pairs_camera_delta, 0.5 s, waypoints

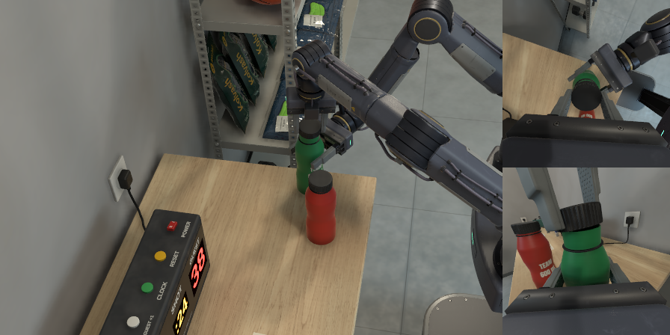R 132 -28 1681, -73 58 -35, -66 -49 57, 68. L 141 -97 1625, 5 60 80, 100 -4 -3, 52. Camera 1305, -8 -70 -71

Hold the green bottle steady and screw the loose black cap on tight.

R: position x=+1 y=+0 z=+0 rotation rx=+0.0 ry=-0.1 rz=+0.0 grip=-10 | L: position x=+0 y=+8 z=+10 rotation rx=-6.6 ry=-6.3 rz=-10.3 grip=-10
